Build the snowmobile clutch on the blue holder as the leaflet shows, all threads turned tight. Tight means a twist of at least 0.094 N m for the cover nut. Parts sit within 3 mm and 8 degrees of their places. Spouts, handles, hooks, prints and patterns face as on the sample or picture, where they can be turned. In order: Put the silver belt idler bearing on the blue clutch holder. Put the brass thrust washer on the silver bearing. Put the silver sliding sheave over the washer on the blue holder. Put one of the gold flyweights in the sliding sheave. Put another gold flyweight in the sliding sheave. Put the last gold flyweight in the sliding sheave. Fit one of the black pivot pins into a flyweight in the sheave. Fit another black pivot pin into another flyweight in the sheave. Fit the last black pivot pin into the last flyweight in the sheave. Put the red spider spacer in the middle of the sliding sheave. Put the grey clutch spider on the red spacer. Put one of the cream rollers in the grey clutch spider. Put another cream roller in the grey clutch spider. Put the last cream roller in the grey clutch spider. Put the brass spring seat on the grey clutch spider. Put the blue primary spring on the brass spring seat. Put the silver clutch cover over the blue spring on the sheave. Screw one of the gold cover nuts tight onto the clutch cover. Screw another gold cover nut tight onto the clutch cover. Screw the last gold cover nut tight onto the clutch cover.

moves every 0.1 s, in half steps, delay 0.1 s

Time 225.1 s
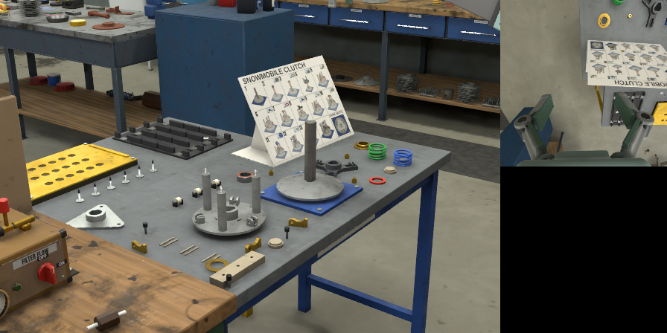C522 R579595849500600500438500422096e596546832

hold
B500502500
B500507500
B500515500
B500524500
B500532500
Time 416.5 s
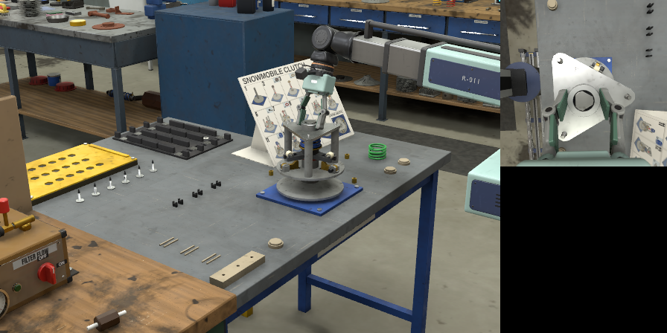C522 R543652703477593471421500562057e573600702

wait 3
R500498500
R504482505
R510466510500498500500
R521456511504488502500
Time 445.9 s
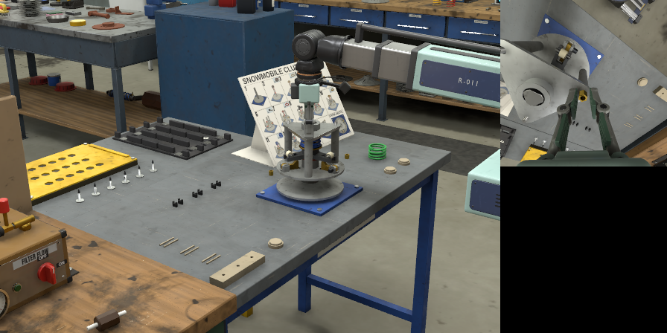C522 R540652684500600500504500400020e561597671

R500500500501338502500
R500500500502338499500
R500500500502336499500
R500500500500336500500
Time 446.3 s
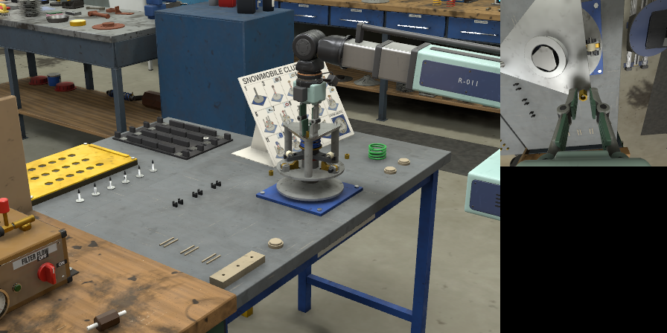C522 R540652684500600500579500439020e562597671

R500500500500344500500
R500500500500386500500
R500500500500434500500
hold
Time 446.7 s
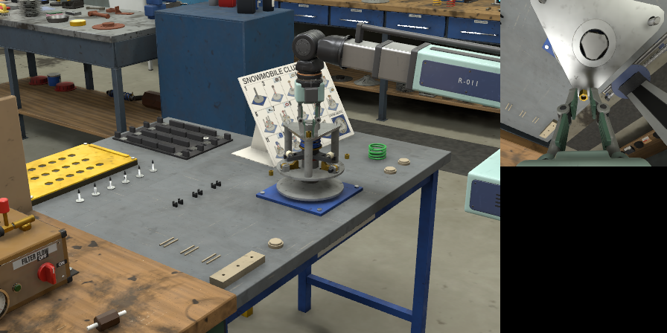C522 R540652684500600500599500511020e561597671

hold
hold
hold
R500500500500500500480
hold
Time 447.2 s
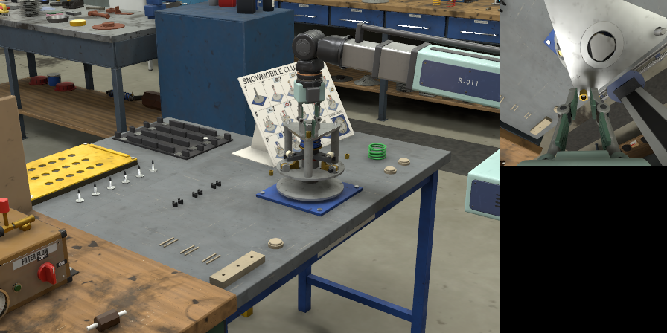C522 R540652684500600500598500517020e561597671

hold
hold
hold
hold
R500502500500548500500
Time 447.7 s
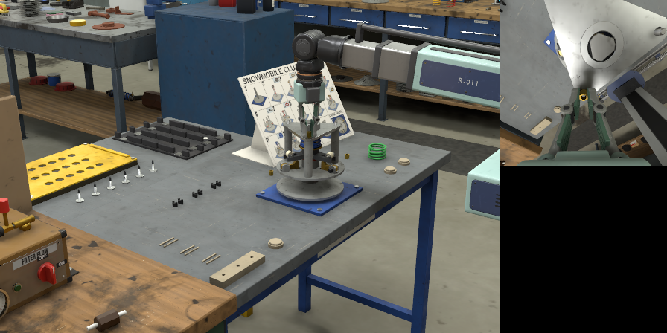C522 R540652684500600500598500518012e561597671

R500502500500596500500
R500502500500638500500
R500502500500654500500
R500502500500660500500
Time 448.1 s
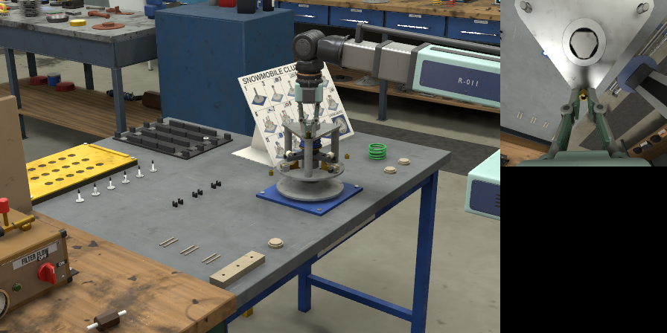C522 R540652684500600500598500480012e561597671

R500502500500662500500
R500502500500664500500
R502502499500664500500
R502502499500664500500
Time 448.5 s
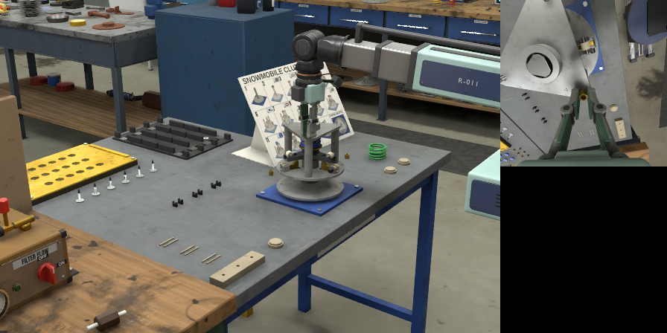C522 R540652684500600500549500413012e561597671

R502502499500662500500
R502502499500662500500
R502502499500662500500
R502502499500662500500
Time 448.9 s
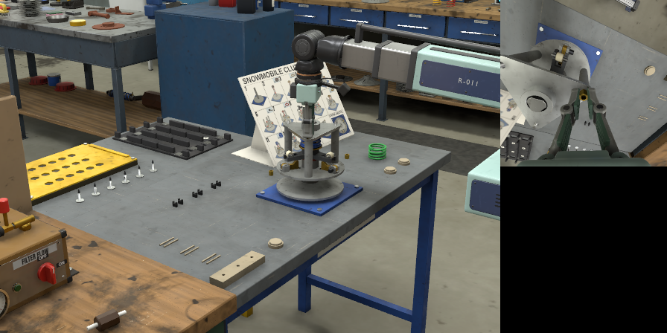C522 R540652685500600500464500407012e561597671

R500502497498662501500
R500502497498662501500
R500502497498664501500
R500502497498664501500
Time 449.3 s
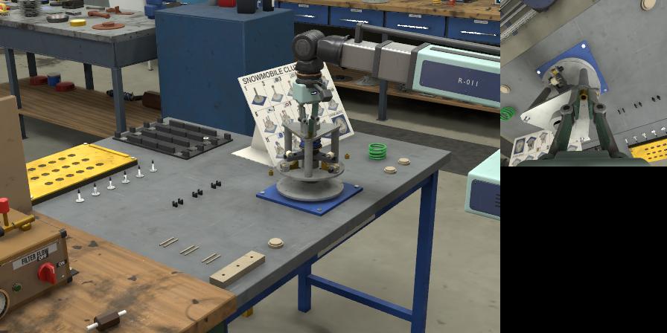C522 R540652685500600500406500467012e561597671

R500502497498664501500
R499502496500662500500
R499502496500662500500
R498502497500662500500
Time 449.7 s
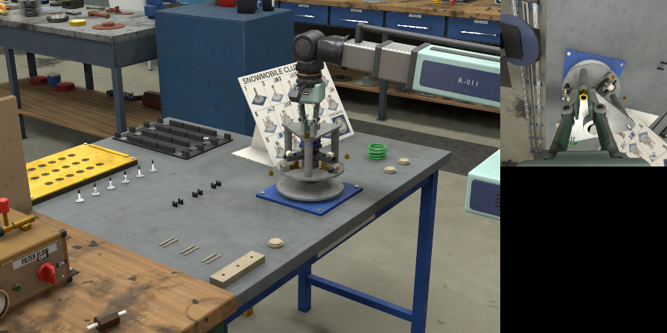C522 R540652685500600500414500552012e561597671

R498502497498662501500
R498502497498662501500
R498502497498654501500
R499502498500614500500
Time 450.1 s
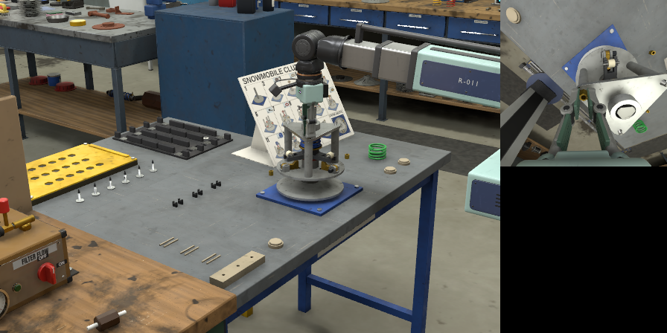C522 R541652685500600500484500599012e561597671

R497502500500568500500
hold
hold
hold
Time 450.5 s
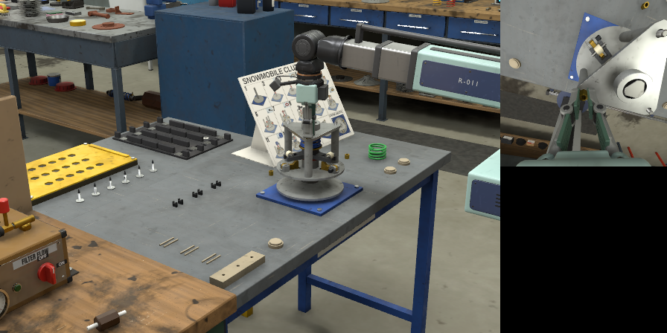C522 R541652684500600500533500594012e561597671

hold
R497502500500498500510
R499502498500498500508
hold
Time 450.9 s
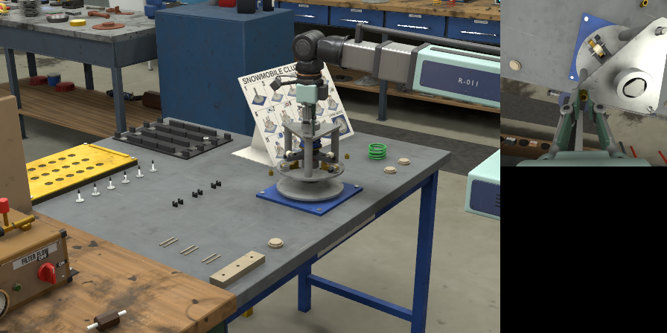C522 R540652684500600500535500594013e561597671

hold
R500498500501492502500
R498498501500454500500
R500500500500410500500
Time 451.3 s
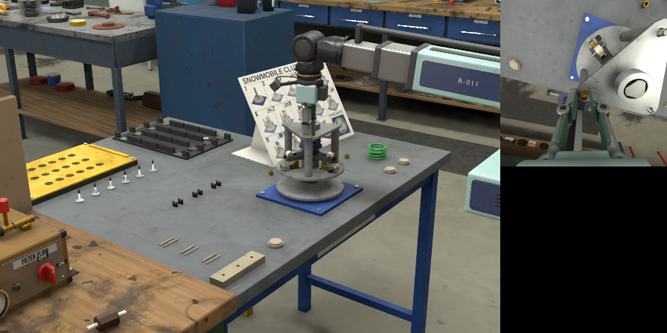C522 R540652684500600500532500595020e561597671

R500500500500372500500
R500500500500354500500
R500500500500346500500
R500500500500344500500
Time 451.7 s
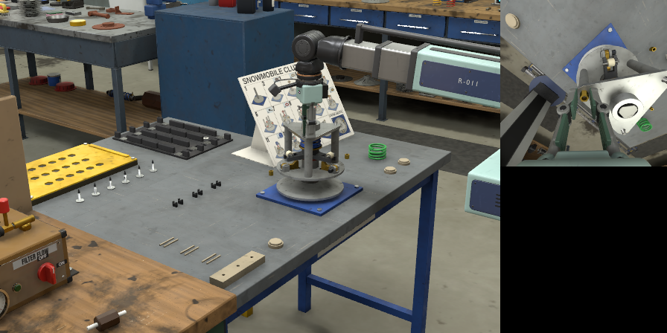C522 R540652684500600500469500595020e561597671

R500500500500344500500
R500500500500344500500
R500500500500344500500
R500500500500344500500
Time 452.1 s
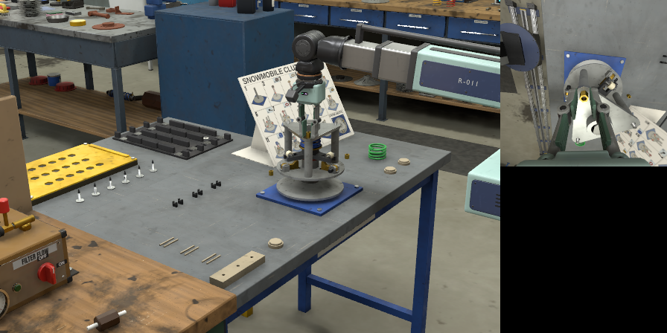C522 R540652684500600500409500541020e561597671

R500500500500344500500
R500500500500344500500
R500500500500344500500
R500500500500344500500
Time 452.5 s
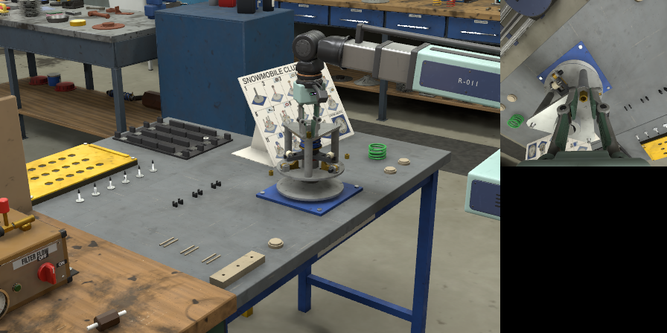C522 R540652684500600500409500459020e562597671

R500500500500344500500
R500500500502344499500
R500500500502344499500
R500500500502344499500
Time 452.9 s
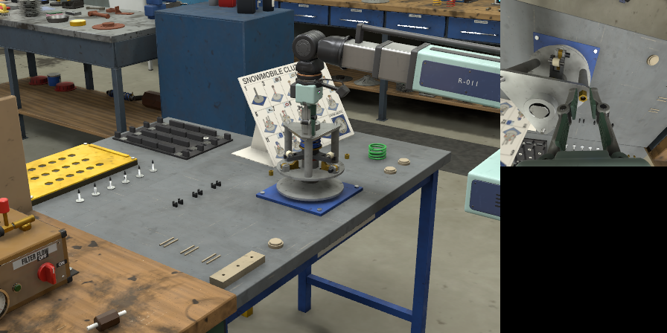C522 R540652684500600500469500405020e562597671

R500500500500344500500
R500500500500352500500
R500500500500390500500
hold
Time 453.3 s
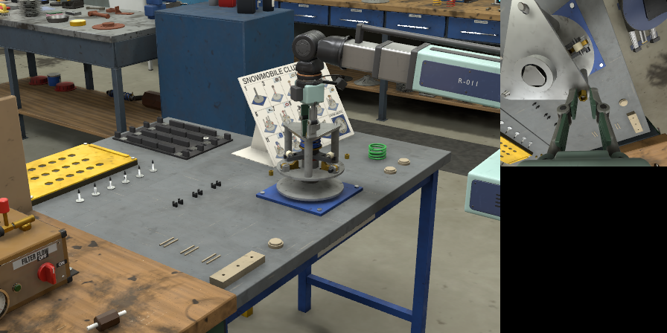C522 R540652684500600500548500413020e561597671

hold
R500500500500492500500
hold
hold
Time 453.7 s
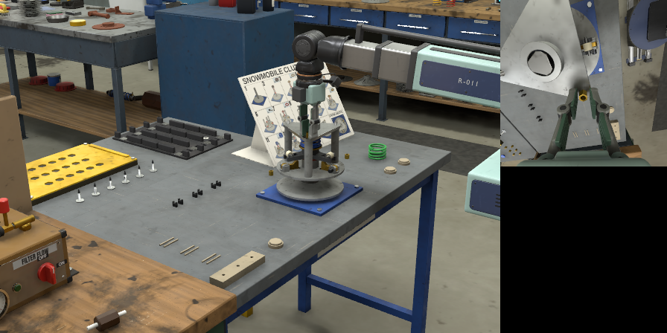C522 R540652684500600500564500423020e562597671

R500500500500500500480
hold
hold
hold
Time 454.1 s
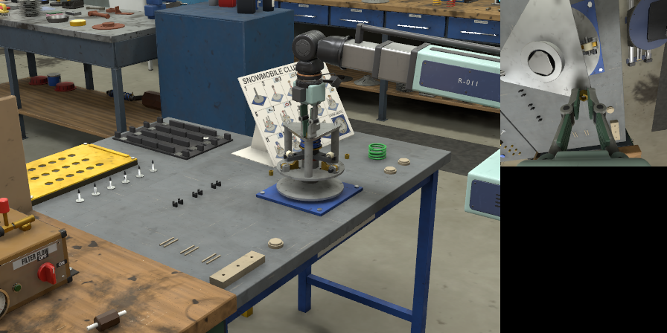C522 R540652684500600500564500423012e561597671

hold
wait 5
R502500499500548500500
R502502499500596500500
R502502499500638500500
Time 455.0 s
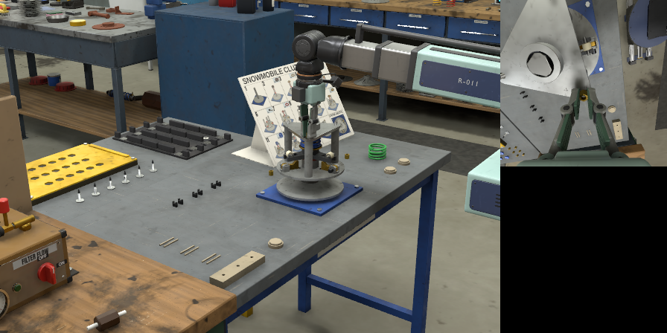C522 R540652684500600500556500417012e561597671

R502502499500654500500
R502502499500660500500
R502502499500662500500
R502502499500664500500
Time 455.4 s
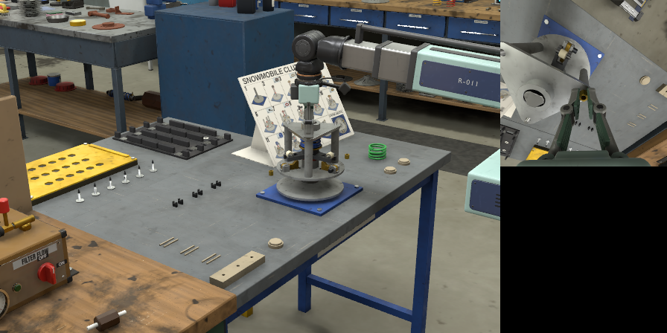C522 R540652685500600500479500402012e561597671

R502502499500664500500
R502502499498664501500
R502502499498662501500
R502502499498662501500
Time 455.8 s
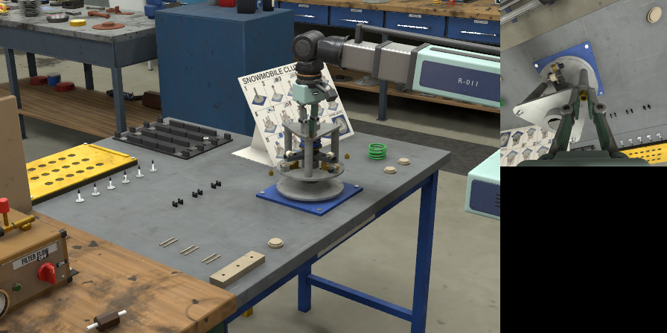C522 R540652685500600500412500453012e561597671

R500502497500662500500
R500502497500664500500
R500502497500664500500
R500502497500662500500
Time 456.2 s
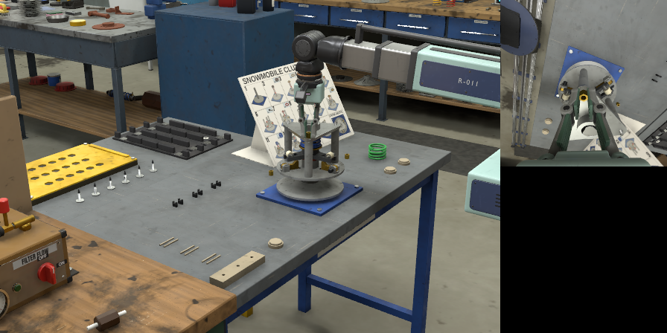C522 R540652685500600500407500537012e561597671

R500502497500656500500
R500502497498628501500
R499500498498596501500
R499500498500570500500
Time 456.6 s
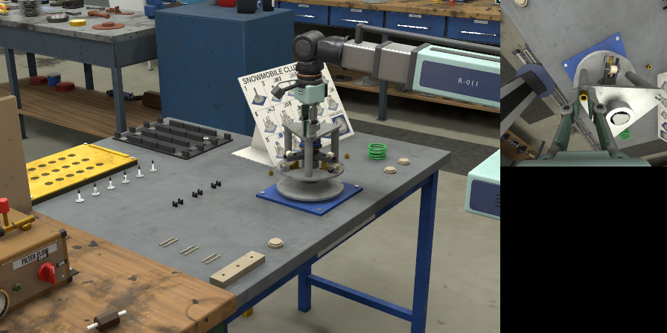C522 R541652685500600500461500592012e561597671

R499500498500554500500
R499500498500538500500
hold
hold
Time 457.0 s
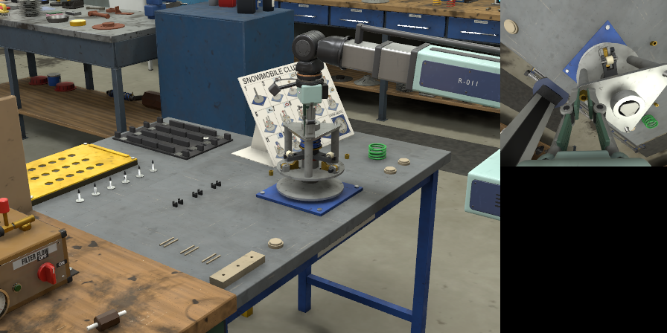C522 R541652685500600500488500599012e561597671

hold
hold
hold
R499500498500500500515
hold
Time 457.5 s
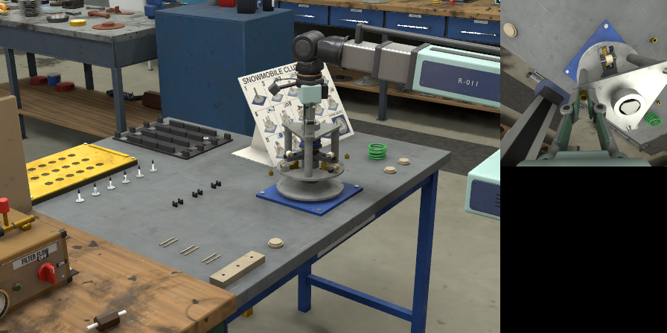C522 R540652685500600500490500599012e561597671

hold
hold
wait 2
R500490500
R501470502
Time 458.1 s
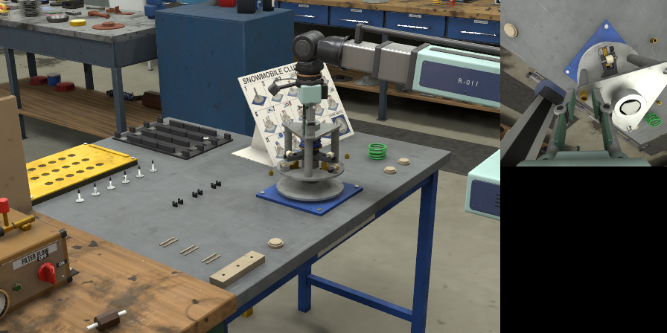C522 R540652684500600500490500599027e561597671

R504454505500496500500
R507446512500490500500
R512452529500474500500
R520460548500458500500
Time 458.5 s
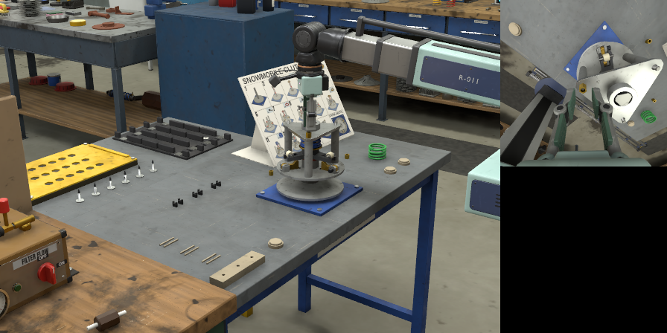C522 R541645685500600500487500599027e562593672

R529476571500434500500
R539490593500414500500
R548510614500394500500
R554530628500382500500
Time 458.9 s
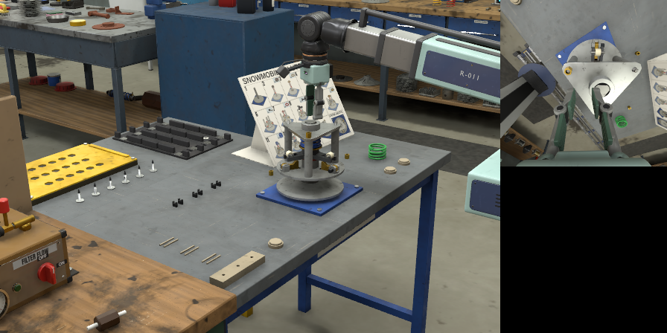C522 R545642696500600500454500589027e565588680

R557548636500374500500
R559562639500372500500
R559572639502370499500
R561580640502370499500
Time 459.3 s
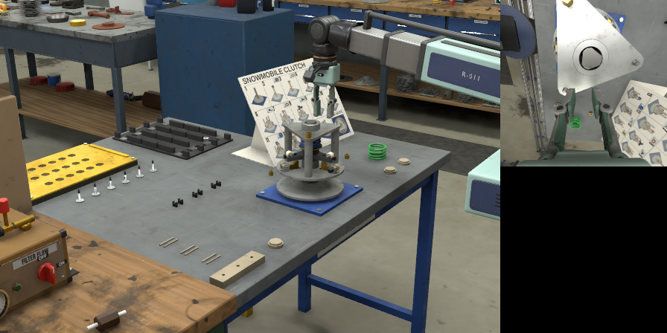C522 R554649717500600499409500541027e571593698

R559588639502370499500
R559592639500370500500
R559598639500370500500
R558600637501370502500
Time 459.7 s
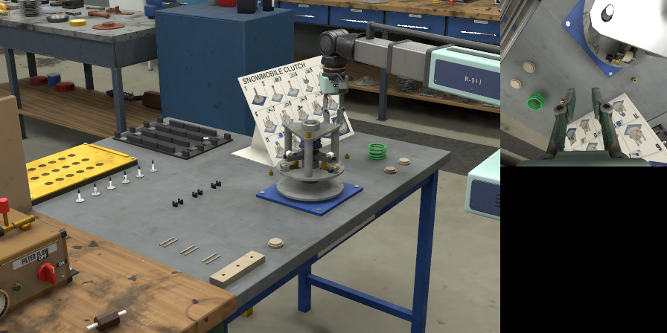C522 R563663739500600499404500473027e578604717

R557602633503374500500
R555598627503380500500
R550592613502392499500
R542580599502408499500
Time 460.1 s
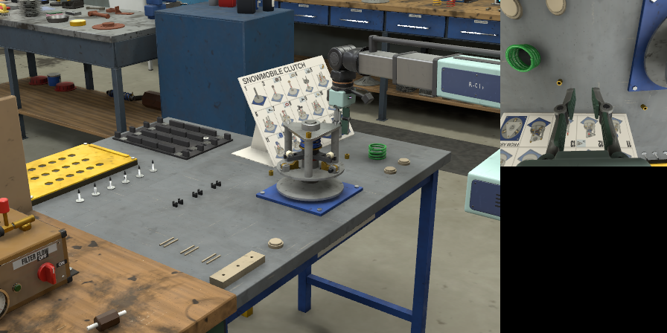C522 R572678760500600500441500419027e584618736

R532564577502426499500
R524548557500446500500
R515530536500464500500
hold
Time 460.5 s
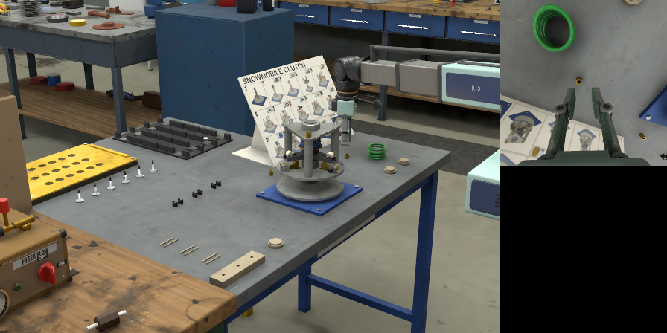C522 R577688772500600500477500403027e589628749

R503506508
hold
hold
hold
hold
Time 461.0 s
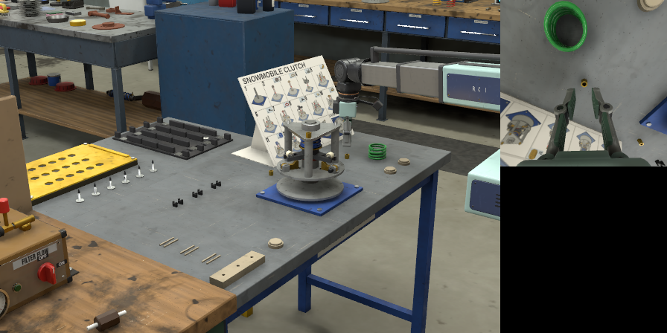C522 R578690774500600500482500402027e589629752

R500508497500508500500
R500518497500514500500
R502532496500518500500
R500544497500516500500
R502546499
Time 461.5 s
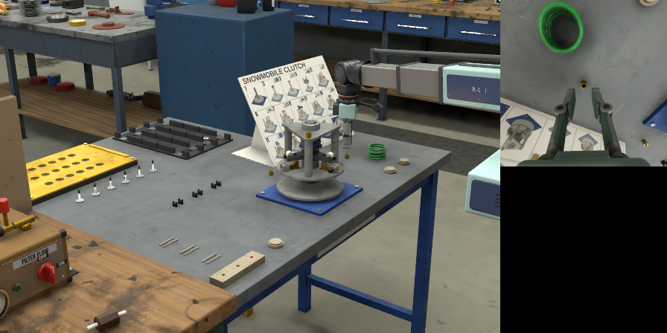C522 R578692773500600500477500403027e590631752

R500544500
R500536500
R500528500
R500518500
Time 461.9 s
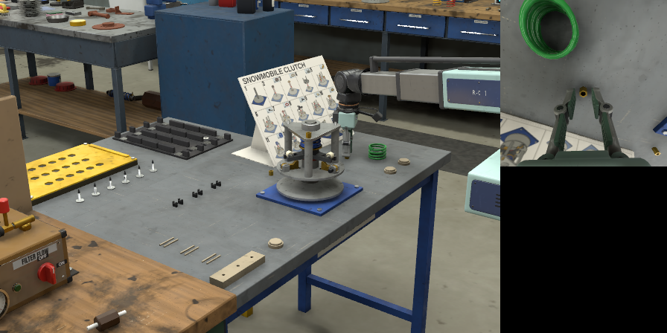C522 R578699773500600500473500404027e590637752

hold
hold
hold
hold
